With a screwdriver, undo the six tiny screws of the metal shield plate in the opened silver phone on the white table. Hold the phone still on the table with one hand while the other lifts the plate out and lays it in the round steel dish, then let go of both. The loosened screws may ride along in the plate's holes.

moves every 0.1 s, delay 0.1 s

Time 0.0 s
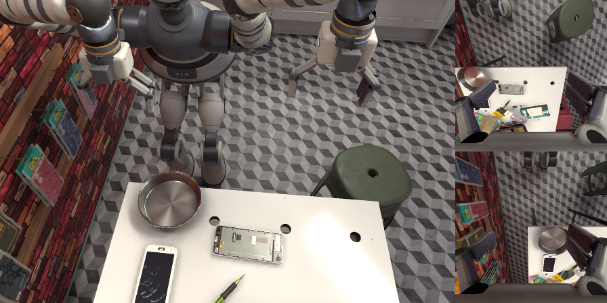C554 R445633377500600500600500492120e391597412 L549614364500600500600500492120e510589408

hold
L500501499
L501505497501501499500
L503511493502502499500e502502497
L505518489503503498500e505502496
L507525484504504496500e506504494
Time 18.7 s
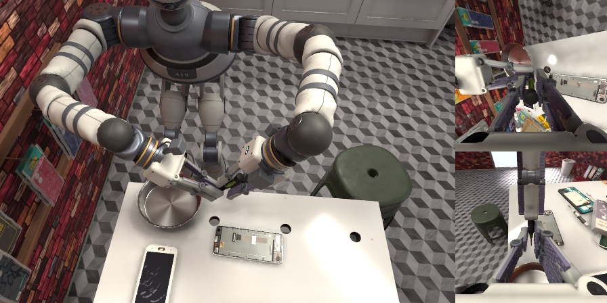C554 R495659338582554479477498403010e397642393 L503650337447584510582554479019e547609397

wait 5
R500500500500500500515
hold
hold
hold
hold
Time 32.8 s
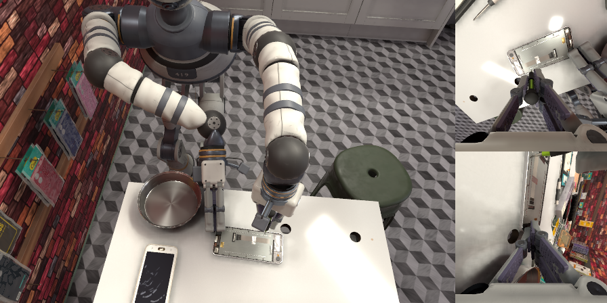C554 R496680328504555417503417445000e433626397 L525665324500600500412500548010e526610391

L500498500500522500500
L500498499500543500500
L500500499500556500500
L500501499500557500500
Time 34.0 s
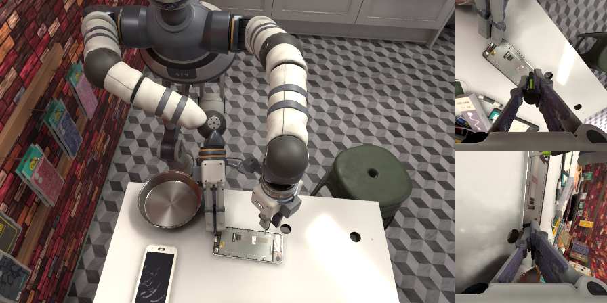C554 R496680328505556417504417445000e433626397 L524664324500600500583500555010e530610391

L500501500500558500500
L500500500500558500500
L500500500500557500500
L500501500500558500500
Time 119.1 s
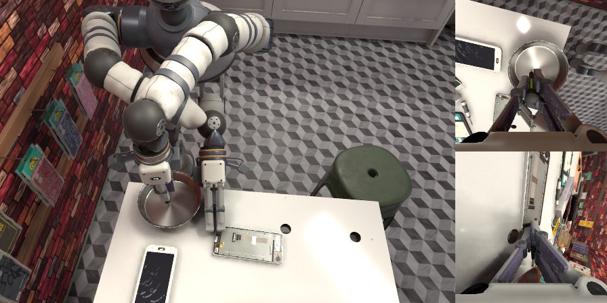C554 R496680328504555417503417445000e433626397 L468660338500600499487501599010e496605399

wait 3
L501501499
hold
hold
L500500499
hold
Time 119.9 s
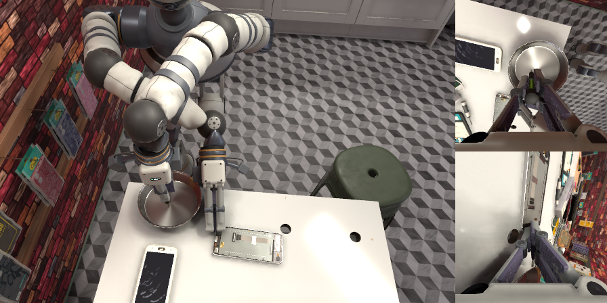C554 R496680328504555417503417445000e433626397 L468660338500600499487501599010e496605399

hold
L500501500
L500502500
L500503500
L500504499
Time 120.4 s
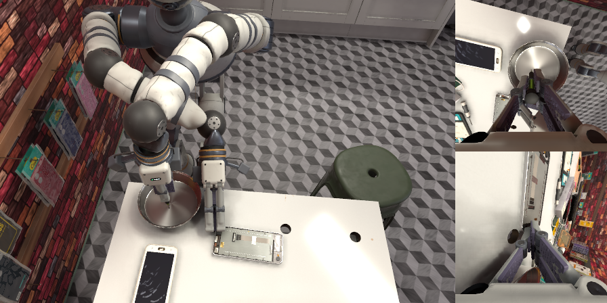C554 R496680328504555417503417445000e433626397 L468661338500600499487501599010e496605399

L500504499
L500504499
L500504500
L500500500
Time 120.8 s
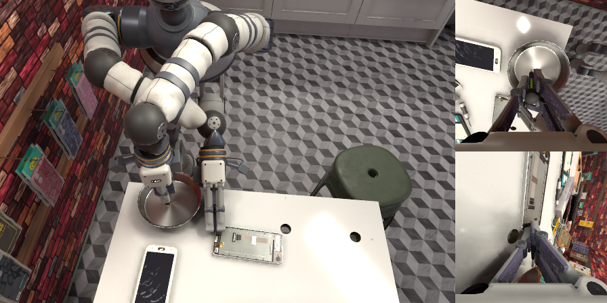C554 R496680328504555417503417445000e433626397 L468662338500600499487501599010e496605399

hold
hold
L500501499
hold
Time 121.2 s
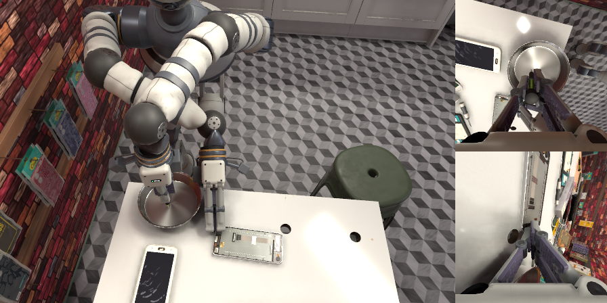C554 R496680328504555417503417445000e433626397 L468662338500600500487500599010e496605399

hold
hold
hold
L499501500
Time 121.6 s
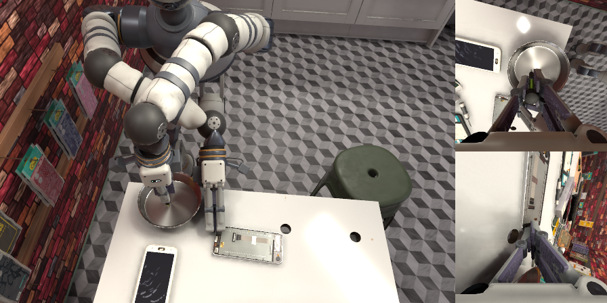C554 R496680328504555417503417445000e433626397 L468662338500600500487500599010e496605399

L498501500
L497501501
L497501501e503501496
L496500501e502501497
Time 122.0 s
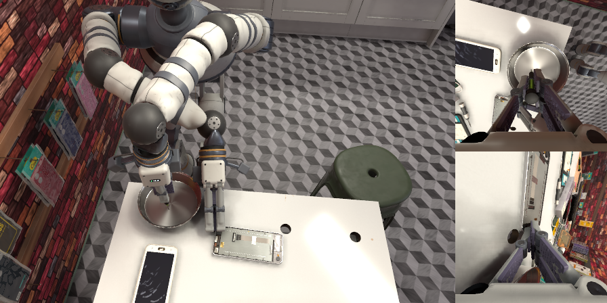C554 R496680328504555417503417445000e433626397 L467662338500600500487500599010e496605399

L496499501
R500503500 L497496501
L499493500
R500504500
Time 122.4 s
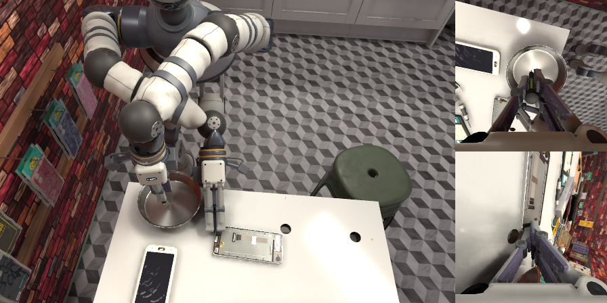C554 R496680328504556417503417445000e433626397 L466661339500600499487501599010e496605399

hold
hold
L500500500
hold
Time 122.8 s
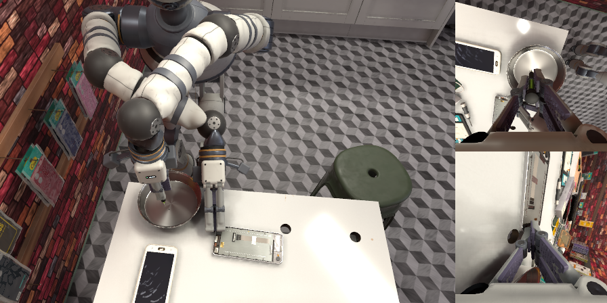C554 R496680328504555417503417445000e433626397 L466660339500600499487501599010e496605399

hold
L504496498500503500500
L509491496498506501500
L518485492497510501500
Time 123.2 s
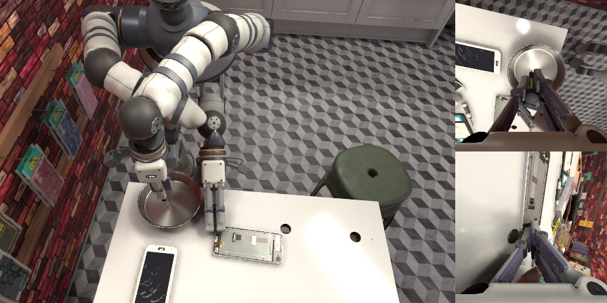C554 R496680328505555417503417445000e433626397 L467659338500600499489501599010e497605399

L526482489496514501500
L536484484496517500500
L544489481496519499500
L549495479497519498500
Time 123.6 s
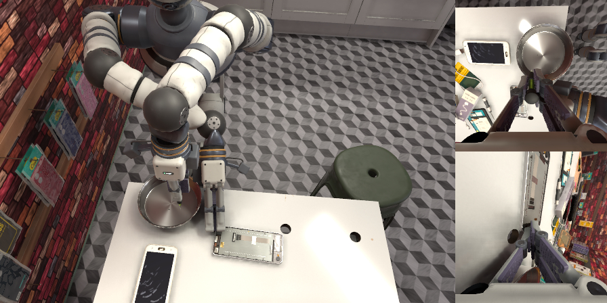C554 R496680328505555417504417445000e433626397 L479652333498600494510506599010e504600400

L549500478498519498500
L543505482500519498500
L535509488501519498500
L527514494503519499500
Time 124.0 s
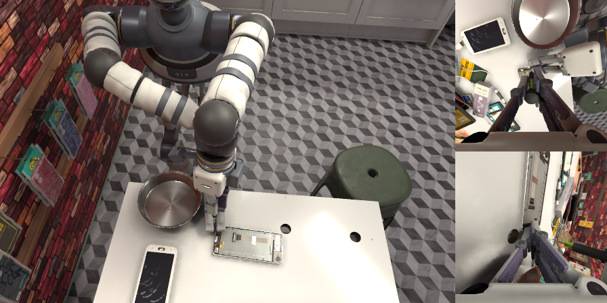C554 R496680328505555417504417445000e433626397 L497653326498600493537508593010e514603396

R500503500 L520517499504519499500
L514519501504518500500
L510519501504516501500
L506516501503512501500
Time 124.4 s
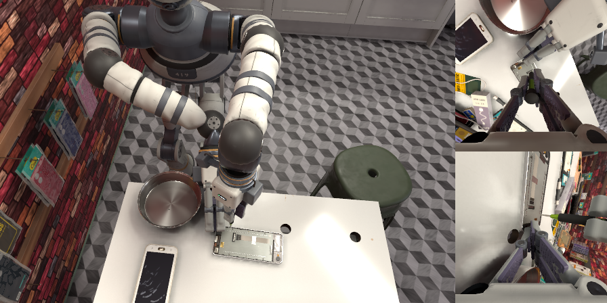C554 R496680328505556417504417445000e433626397 L506660325496600499562503578010e520608392

R500504500 L502512501502507501500
L500505501501503500500
L500502500
hold
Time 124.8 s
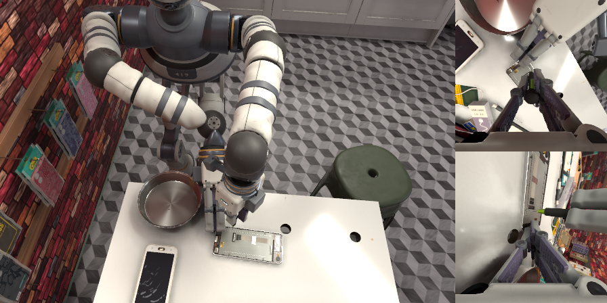C554 R496680328505555417504417445000e433626397 L506663326496600501567502574010e521609391

hold
hold
L500501500499522501500
L500502500498544501500
L501502500498553501500
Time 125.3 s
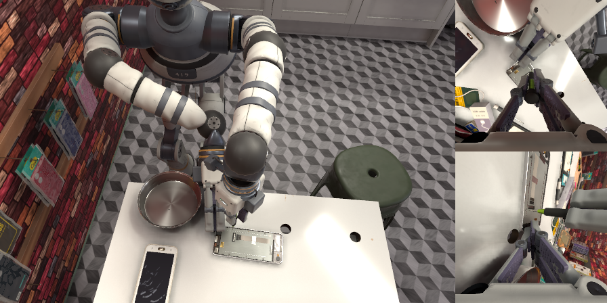C554 R496680328505555417504417445000e433626397 L506664326496600502575502566010e521609391

L500502500498554501500
L500501500498555501500
L500501501498554501500
L500500500497555500500
